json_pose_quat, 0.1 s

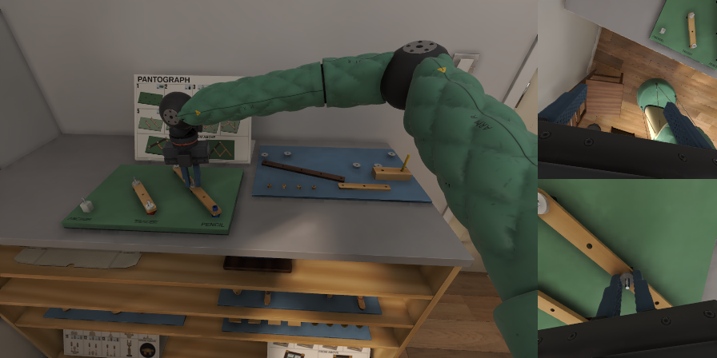R 756 142 51, 0 0 -100, -2 -100 0, 18. L 548 543 485, 0 0 -100, 0 -100 0, 110. Base. Head -6 34. Camera 149 -4 466, 82 -10 -57, -11 -99 1
{"right": {"position": [0.756, 0.142, 0.051], "rotation": [0.001, -1.000, 0.012, 0.001], "gripper": 0.018}, "left": {"position": [0.548, 0.543, 0.485], "rotation": [0.000, 1.000, 0.000, -0.001], "gripper": 0.110}, "base": [0.000, 0.000, 0.000], "head": [-0.112, 0.594]}

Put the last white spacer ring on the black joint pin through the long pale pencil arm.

{"right": {"position": [0.756, 0.142, 0.050], "gripper": 0.037}}
